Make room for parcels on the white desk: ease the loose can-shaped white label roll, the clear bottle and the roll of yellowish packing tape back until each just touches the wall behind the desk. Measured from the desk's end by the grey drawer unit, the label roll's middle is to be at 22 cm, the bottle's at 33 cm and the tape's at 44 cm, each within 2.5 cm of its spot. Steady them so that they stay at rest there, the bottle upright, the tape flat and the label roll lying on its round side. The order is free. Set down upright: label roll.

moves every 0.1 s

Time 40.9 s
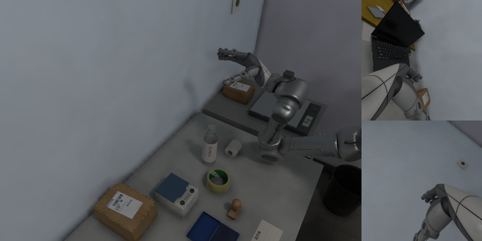C542 R535609440400504499498467594103t509490633i525612635m507613635r489613631e594701436 L513652296461498592584460535104t509510633i525388635m507387635r489387631e607699218

R501499499 L501499499
R501497499 L501497500
R502491499e500493499 L501491500e500492501
R502483500e501486499 L502484500e500485501
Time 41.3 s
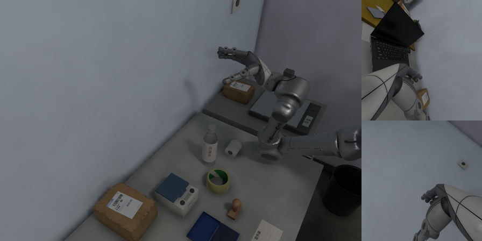C542 R535607440400504499497467594103t509490633i525612635m507613635r489613631e593700436 L513650297461498592584460535104t509510633i525388635m507387635r489387631e607698218

R502477500e500479499 L502477499e500479500
R502473499e496475500 L502473499e497476499
R501473499e496475500 L501474499e497476499
R501477499e499478500 L501477499e499478500
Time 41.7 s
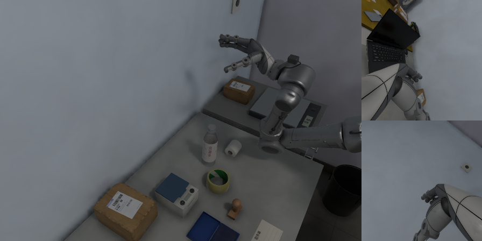C542 R535596440400504499497467594103t509490633i525612635m507613635r489613631e592689436 L513639296461498592584460535104t509510633i525388635m507387635r489387631e606688218

R502478500e500479499 L501478499e499479501
R502478500e500480499 L501478500e500479501
R501477499e500480499 L501478500e500479501
R501478499e501480499 L501479499e500479500
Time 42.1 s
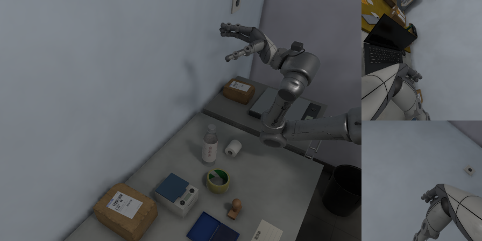C542 R535588440400504499497467594103t509490633i525612635m507613635r489613631e592680436 L513631297461498592584460535104t509510633i525388635m507387635r489387631e606679218

R502478499e500480499 L501479499e500479500
R502479499e501481499 L502479500e500480500
R502482499e504485498 L502482500e502482501
R501489500e506492497 L502490499e503488501
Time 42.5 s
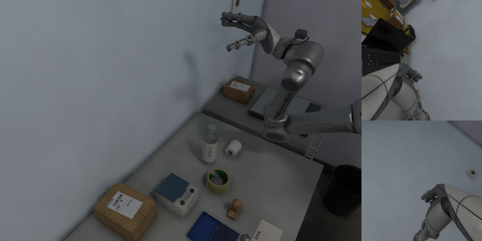C542 R535580440400504499497467594103t509490633i525612635m507613635r489613631e593672436 L513623297461498592584460535104t509510633i525388635m507387635r489387631e606670218

R501496500
hold
hold
hold
